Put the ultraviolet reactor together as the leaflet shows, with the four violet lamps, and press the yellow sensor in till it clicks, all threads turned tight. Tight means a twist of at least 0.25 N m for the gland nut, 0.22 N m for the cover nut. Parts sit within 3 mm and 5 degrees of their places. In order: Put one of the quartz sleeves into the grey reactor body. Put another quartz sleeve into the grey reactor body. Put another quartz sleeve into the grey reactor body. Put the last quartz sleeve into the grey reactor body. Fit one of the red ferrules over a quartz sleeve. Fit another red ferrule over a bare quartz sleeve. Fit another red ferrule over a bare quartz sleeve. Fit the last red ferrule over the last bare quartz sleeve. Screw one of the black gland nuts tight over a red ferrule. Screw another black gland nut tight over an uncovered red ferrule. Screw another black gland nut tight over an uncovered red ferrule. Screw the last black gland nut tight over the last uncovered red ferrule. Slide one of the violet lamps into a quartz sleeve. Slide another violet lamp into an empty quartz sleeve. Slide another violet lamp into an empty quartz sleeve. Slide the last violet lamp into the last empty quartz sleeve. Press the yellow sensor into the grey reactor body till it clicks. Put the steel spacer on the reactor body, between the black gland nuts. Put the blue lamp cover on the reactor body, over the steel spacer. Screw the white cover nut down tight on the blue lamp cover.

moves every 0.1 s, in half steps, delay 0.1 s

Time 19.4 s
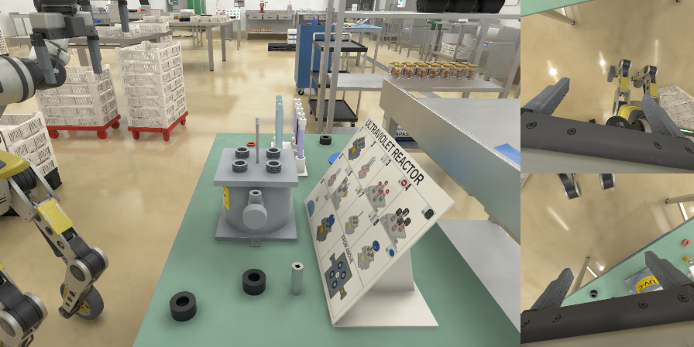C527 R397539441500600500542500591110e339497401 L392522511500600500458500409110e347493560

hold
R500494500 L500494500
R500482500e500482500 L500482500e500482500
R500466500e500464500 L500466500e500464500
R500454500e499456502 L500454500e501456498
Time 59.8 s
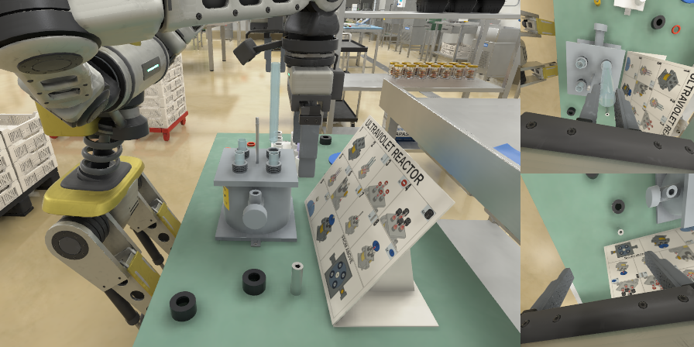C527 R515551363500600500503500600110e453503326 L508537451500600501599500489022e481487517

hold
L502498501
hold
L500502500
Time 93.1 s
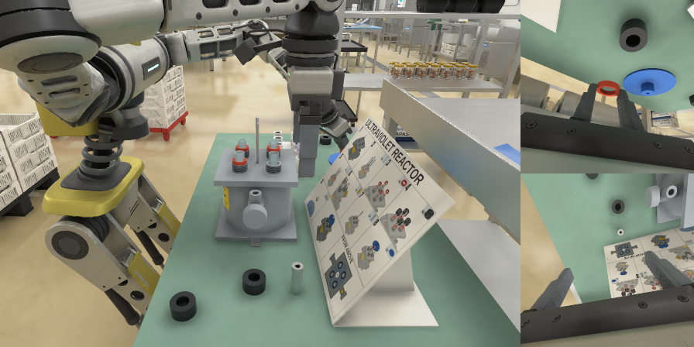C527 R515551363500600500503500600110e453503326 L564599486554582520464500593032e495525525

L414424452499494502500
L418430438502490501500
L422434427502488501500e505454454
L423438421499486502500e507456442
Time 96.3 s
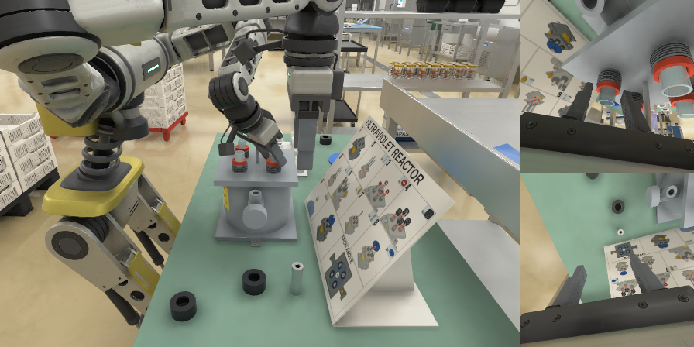C527 R515551363500600500503500600067e453503326 L509584430544582536437500578044e494512477

R494514507499498502500 L500474500
R486532512501496504500 L501448502
R480560519500494508500e507528490 L508430509
R474586524499492510500 L517422520
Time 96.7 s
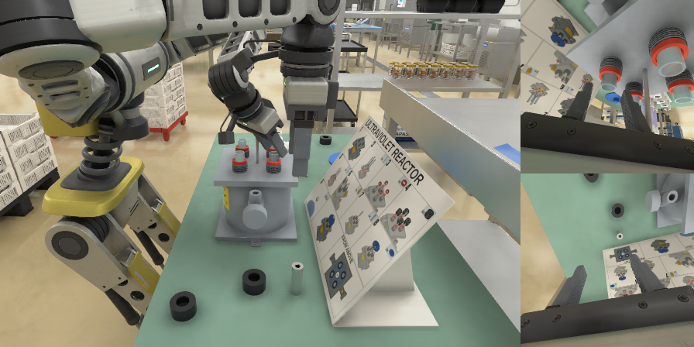C527 R513556365498600500501500600067e453504326 L509576431544582536437500578044e494509478

R472602525500490515500 L537422542
R469606526501488517500e529542500 L552426563
R471606529499486518500 L558438580
R469606526498484520500 L555450589
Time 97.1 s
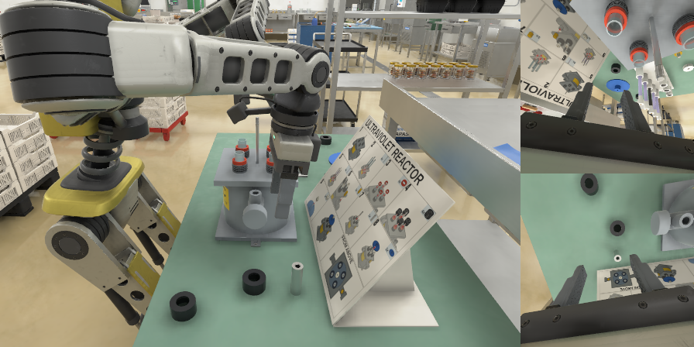C527 R507579370486599499492500600067e459512325 L518559442544582536437500578044e492500490

R469606526499484518500 L544464603499500502500
R470606524499486518500e544550519 L529474613496500505500e479492613
R473604521497488516500 L515484617491500510500e470502622
R478598518497490512500 L504490618487500517500e460514626
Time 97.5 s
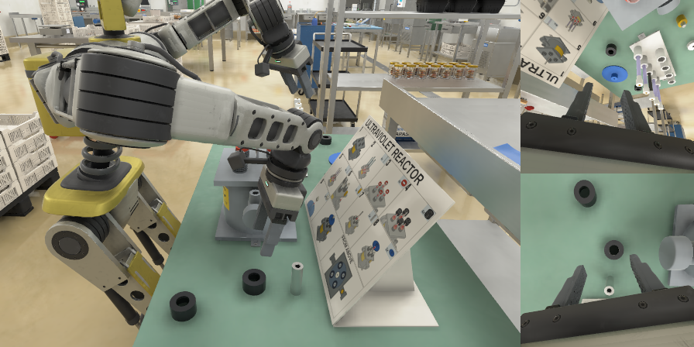C527 R500603376472596495481500598067e469521329 L526552465542584533438500578044e489497513

R486578512498494508500 L496496618483500522500
R494554505501496504500 L492498619482498524500
R498528499 L487500619482498524500
R500508500500500500500 L486502619480500525500
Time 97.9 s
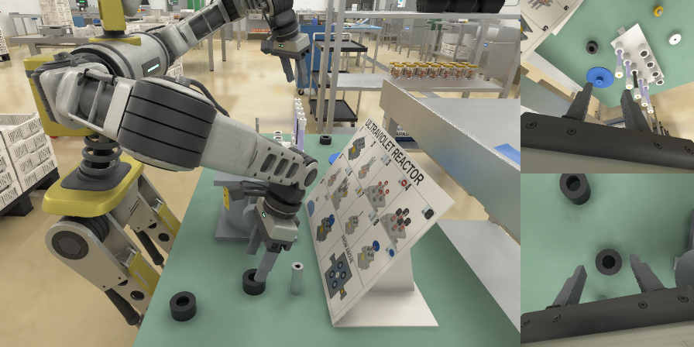C527 R497618378467594492476500597067e476530334 L525551491527594521438500578044e479503541

L484502618480500525500
L484502616482500526500
L485502614485500523500
R500500500 L486502611486500519500e452524536
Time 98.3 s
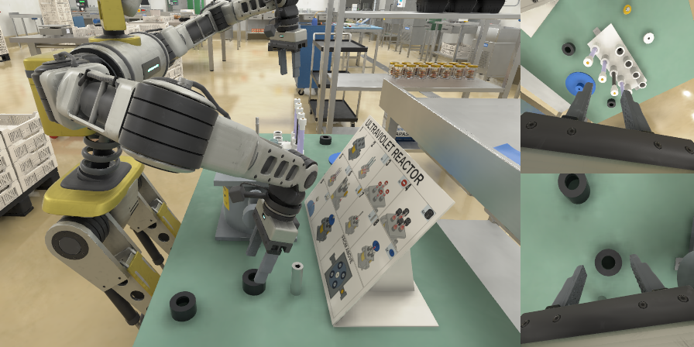C527 R497618378467594492477500597067e476530334 L522551517508599506438500578044e465513558

L488500590490500514500
L492500562496500507500
L497500530
hold
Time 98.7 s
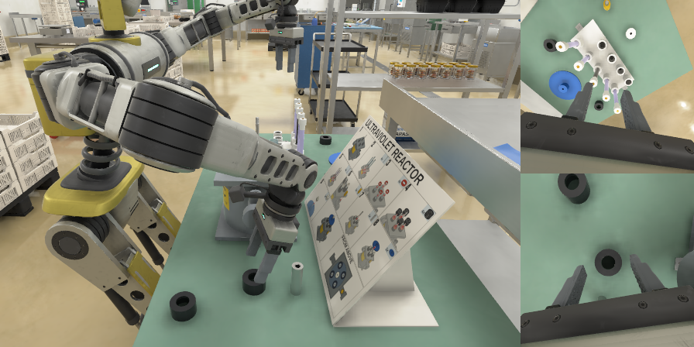C527 R497618378467594492477500597067e476530334 L519551535500600500438500578044e457517564

L500500500500500500500
hold
R500502500
R500520500
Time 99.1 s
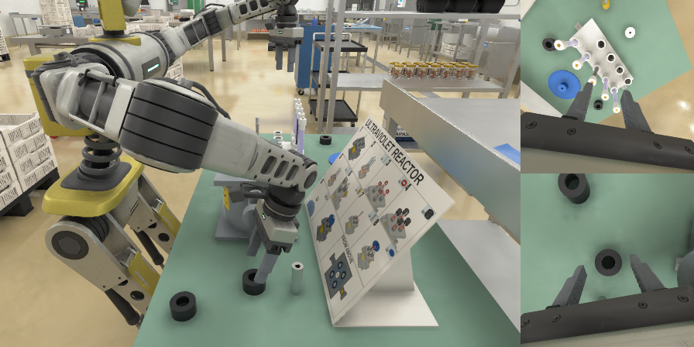C527 R497618378467594492477500597067e476530334 L519551535500600500438500578044e457517564

R500538500
R500544500
R500538500e501532502
R499522502e497524497
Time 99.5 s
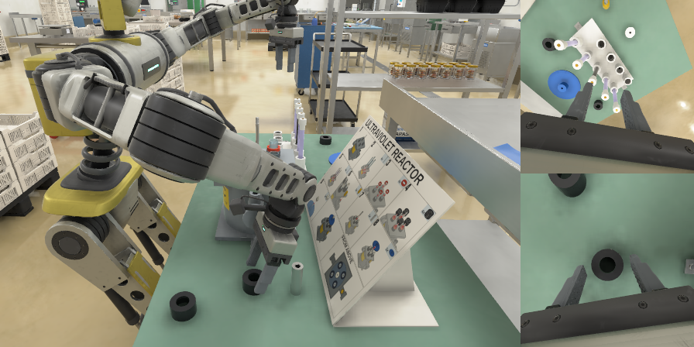C527 R497625378467594492477500597067e477534336 L519551535500600500438500578044e457517564

Re497508497
hold
hold
R501500498500500500460
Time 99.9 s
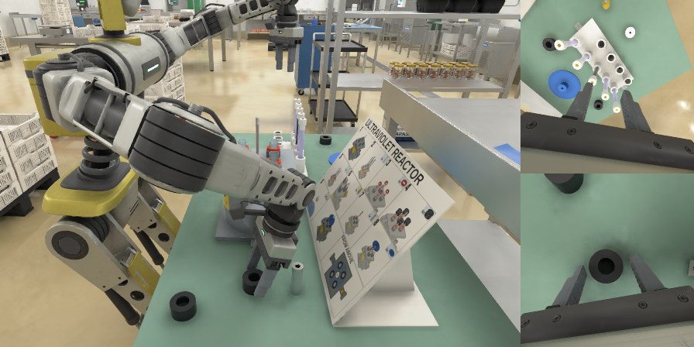C527 R497628378467594492477500597067e477537336 L519551535500600500438500578044e457517564

R501500498500500500460
R500500500500500500460
R500500500500500500490
R500494500500500500490
R500470500500498500490
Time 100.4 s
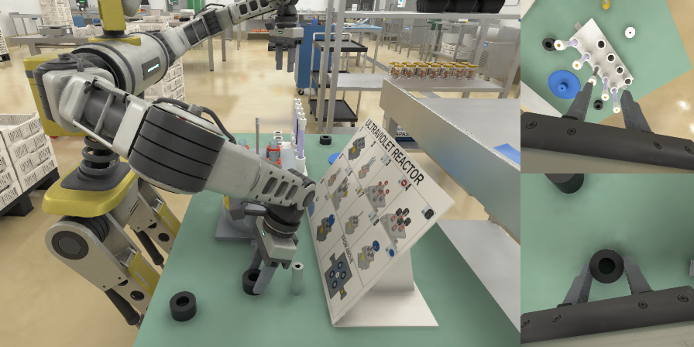C527 R497628378467594492477500597047e477537336 L519551535500600500438500578044e457517564

R499440502500496500500
R501408504500490500500
R502388507499486502500
R502380513499482502500
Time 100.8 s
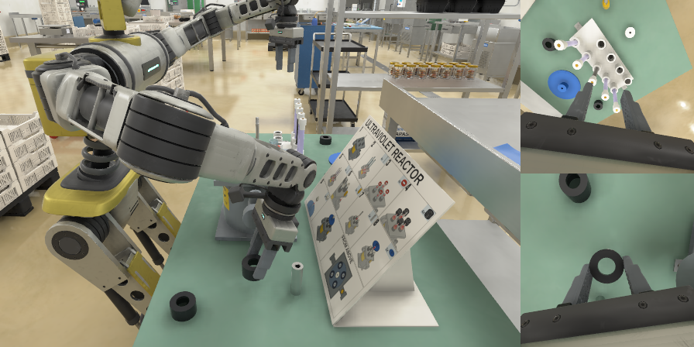C527 R497615378468594491473500596047e475531333 L519551535500600500438500578044e457517564

R503380524499478502500e500444508
R508384538499476502500e513442525
R511392553499476502500e524448538
R516410572499476502500e537454557
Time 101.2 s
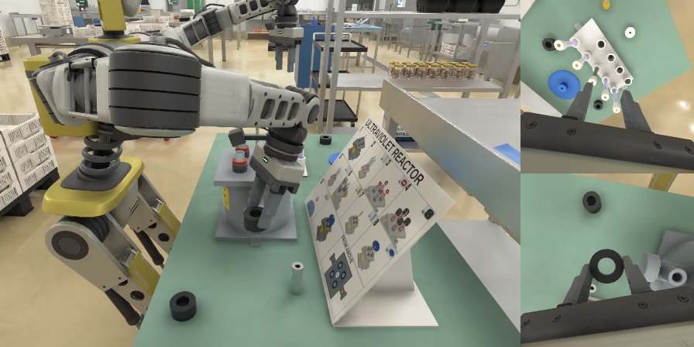C527 R498589384469594486458500591047e474519335 L519551535500600500438500578044e457517564

R520426587500476500500
R520444602500476500500
R521462611500478500500
R523484613500480500500e546488605
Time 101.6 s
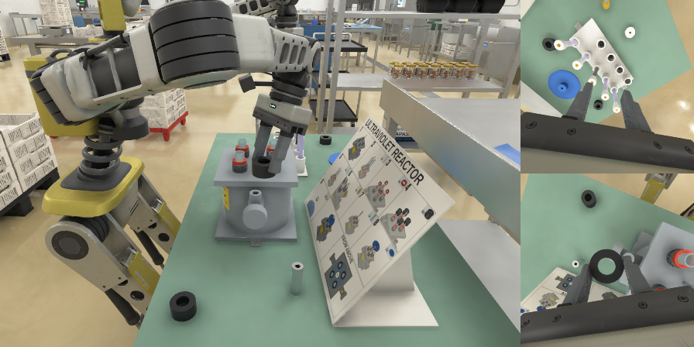C527 R502572402472594480442500581047e484511350 L519551535500600500438500578044e457517564

R524502609500482500500e538496605
R519510589502488501500e526504587
R513510562502494499500e516508559
R505506531
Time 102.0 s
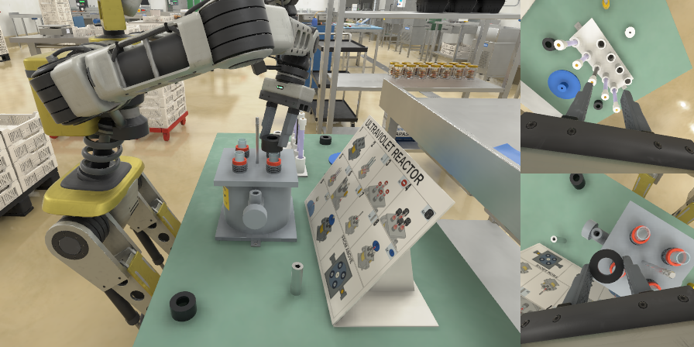C527 R507570425474594476432500573047e492510373 L519551535500600500438500578044e457517564

hold
hold
hold
R502518501
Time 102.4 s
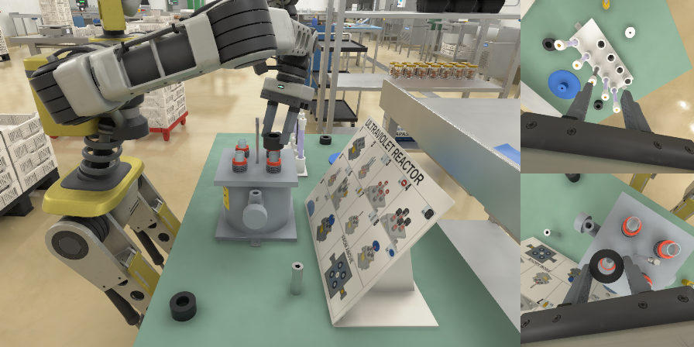C527 R508571429475594477431500573047e493510376 L519551535500600500438500578044e457517564

R504536501500498500500
R504540499
R502534499
R498530499
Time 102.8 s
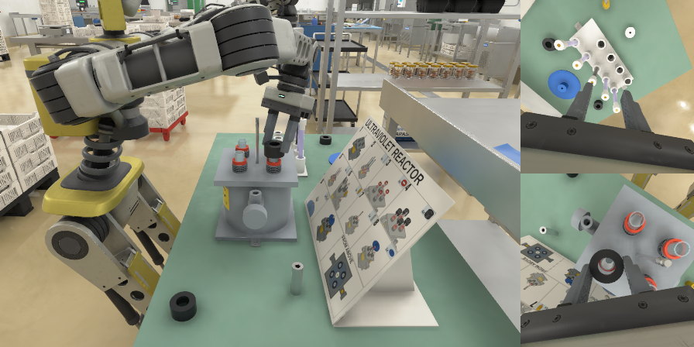C527 R508577429475594476431500572047e494514377 L519551535500600500438500578044e457517564

R498526499
R500516500
hold
hold
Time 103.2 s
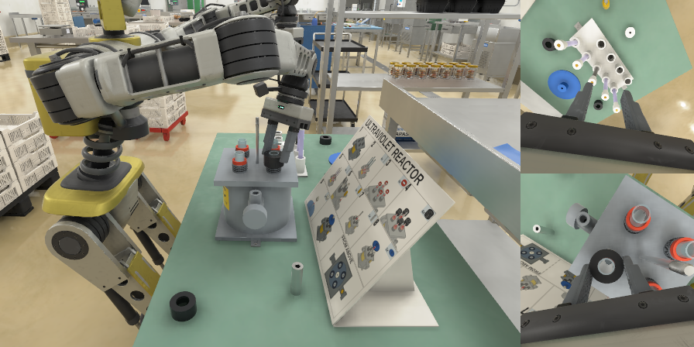C527 R508583429475594476431500572047e495517377 L519551535500600500438500578044e457517564

hold
hold
R502500499500544500500
R502502499500588500500e495498469
R501502498500602500500
